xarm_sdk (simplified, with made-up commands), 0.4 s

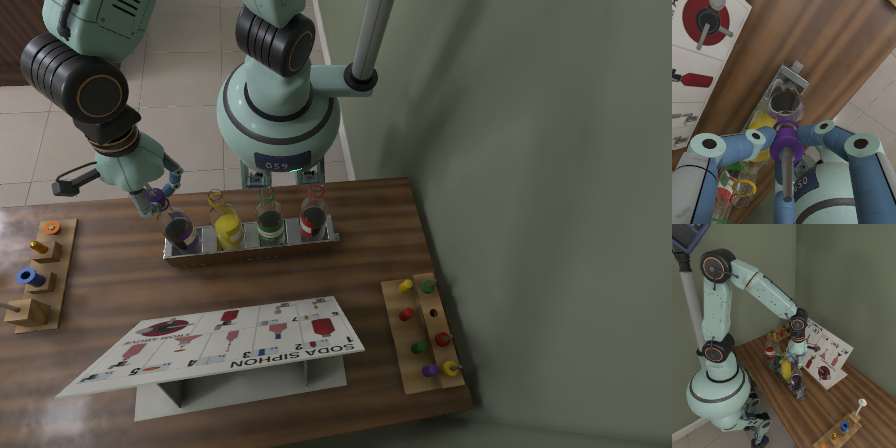R 273 -225 259, 1 -2 -100, -100 -9 -1, 21, tips 0 -16 144, 18 11 143, -17 10 142. Base. Camera 613 -6 811, -43 15 -89, 12 99 10
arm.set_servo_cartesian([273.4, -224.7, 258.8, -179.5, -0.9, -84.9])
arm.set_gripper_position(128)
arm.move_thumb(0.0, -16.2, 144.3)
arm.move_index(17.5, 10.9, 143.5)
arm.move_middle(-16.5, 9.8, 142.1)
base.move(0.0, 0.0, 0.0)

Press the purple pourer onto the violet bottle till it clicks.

arm.set_servo_cartesian([271.7, -225.3, 254.4, -180.1, -0.3, -84.9])
arm.set_gripper_position(105)
arm.move_thumb(0.5, 12.9, 126.3)
arm.move_index(-17.3, -10.1, 116.8)
arm.move_middle(16.2, -9.0, 118.6)
base.move(-0.1, -0.1, 0.0)
